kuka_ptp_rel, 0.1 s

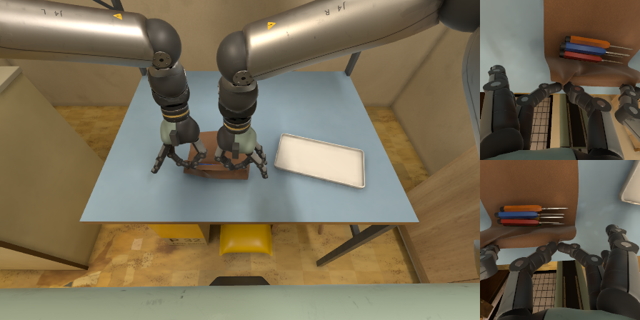R joints 114 9 -116 105 -60 21 -81, 449 7 86, -7 3 -100, -5 -100 -3, 0, tips 0 -13 144, 23 78 145, 0 3 142, -23 78 145. L joints 112 27 -118 105 -71 29 -108, 456 137 86, -26 -2 -97, -4 -100 3, 0, tips 0 13 144, 23 -89 140, 0 -4 142, -23 -86 142. Torso joints 681. Base. Camera 127 0 577, 57 -1 -82, -1 -100 0

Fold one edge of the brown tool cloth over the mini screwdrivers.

R: PTP_REL {A1 -0.78, A2 -0.63, A3 -0.98, A4 -3.34, A5 0.10, A6 1.55, A7 -2.32}
L: PTP_REL {A1 -0.81, A2 -1.89, A3 -0.99, A4 -4.16, A5 -0.37, A6 1.62, A7 -2.56}
